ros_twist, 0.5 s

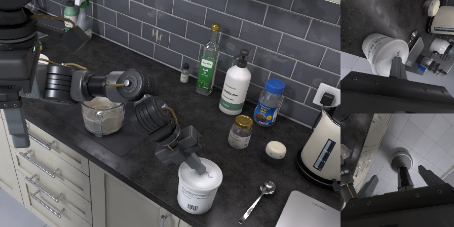R 380 6 1341, 1 0 -100, 0 -100 0, 110. L 740 151 1032, 66 -17 -74, 71 -19 68, 0. Camera 488 -435 1679, 20 77 -61, 98 -18 10

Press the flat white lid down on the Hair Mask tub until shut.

right_twist: {linear: {x: 0.000, y: 0.000, z: 0.000}, angular: {x: 0.00, y: 0.00, z: 0.00}}
right_gripper: {position: 0.110}
left_twist: {linear: {x: 0.008, y: 0.001, z: 0.047}, angular: {x: -0.03, y: -0.07, z: 0.00}}
left_gripper: {position: 0.000}
